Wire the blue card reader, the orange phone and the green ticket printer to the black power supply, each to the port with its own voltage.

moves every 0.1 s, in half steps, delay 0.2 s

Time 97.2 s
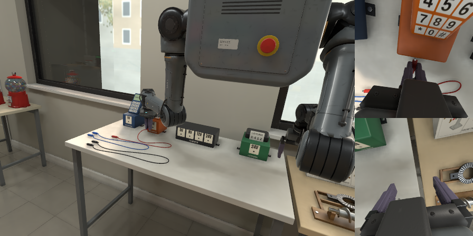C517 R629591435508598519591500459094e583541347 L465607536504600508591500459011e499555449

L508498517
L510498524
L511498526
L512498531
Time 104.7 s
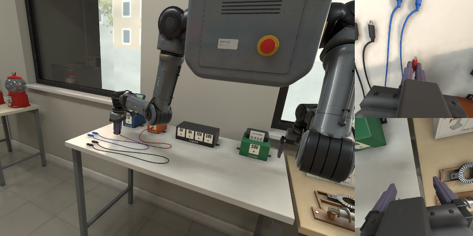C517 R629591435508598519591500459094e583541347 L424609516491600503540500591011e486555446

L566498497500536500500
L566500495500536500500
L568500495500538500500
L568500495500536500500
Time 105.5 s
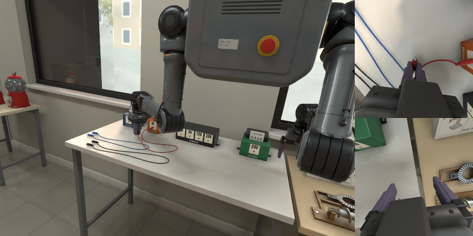C517 R629591435508598519591500459094e583541347 L453608515495600508583500556011e500556431

L568500495500536500500
L568500495498538499500
L568500495498536499500
L566498497501536498500
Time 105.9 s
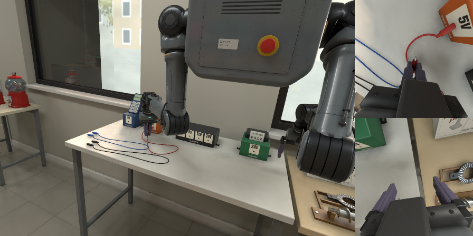C517 R629591435508598519591500459094e583541347 L469608514497600508596500530011e502555424

L566500495501536498500
L571500494500536500500
L568500495500536500500
L566498497500536500500
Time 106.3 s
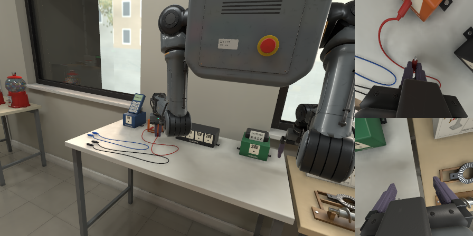C517 R629591435508598519591500459094e583541347 L484608513500600509600500502011e503554419

L568498497501536498500
L568500497501536498500
L560500503500532500500
L549500510500528500500
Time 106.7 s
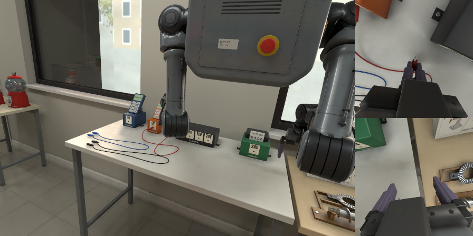C517 R629591435508598519591500459094e583541347 L499607512502600509597500474011e502554417

L533500514500520500500
L521500513500510500500
L512500508500506500500
L507500504501504498500
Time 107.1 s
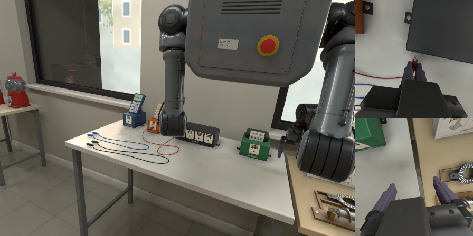C517 R629591435508598519591500459094e583541347 L507607514503600508591501460011e500554420

L503498503
hold
hold
hold
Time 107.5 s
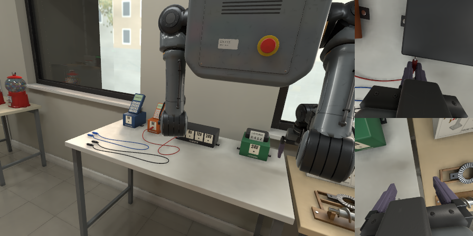C517 R629591435508598519591500459094e583541347 L508607515504600508591500458011e501554420

L508502502
L515502505498500501500
L514500508
L507500511
L507500511
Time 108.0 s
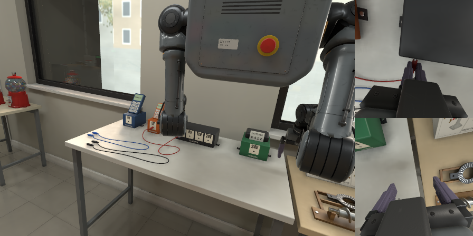C517 R629591435508598519591500459094e583541347 L510608516503600507591500458011e500555422

L507500512
L507500519
L510500524
R501500502 L511500526
